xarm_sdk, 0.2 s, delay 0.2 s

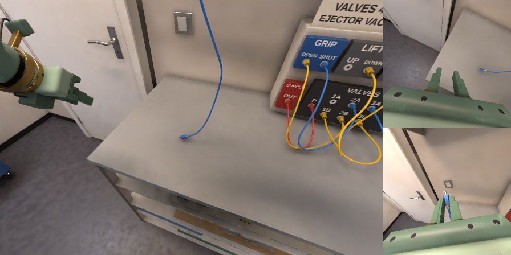R 595 15 1345, 94 4 -34, 4 -100 -1, 13. L 501 271 1054, 58 -6 -82, -10 -100 0, 28. Base. Head 0 46. Camera 184 0 1286, 69 0 -72, 0 -100 0
right.set_servo_cartesian([595.0, 14.7, 1344.9, -179.1, -70.1, 1.2])
right.set_gripper_position(104)
left.set_servo_cartesian([501.4, 270.9, 1053.9, -179.9, -35.4, -5.7])
left.set_gripper_position(215)
base.move(0.0, 0.0, 0.0)
head.move(0.0, 46.0)

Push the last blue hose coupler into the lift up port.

right.set_servo_cartesian([596.3, 7.4, 1362.5, -180.0, -71.8, -0.3])
right.set_gripper_position(3)
left.set_servo_cartesian([501.5, 270.8, 1053.9, -179.9, -35.5, -5.6])
base.move(0.1, 0.1, 0.0)
head.move(0.0, 45.9)
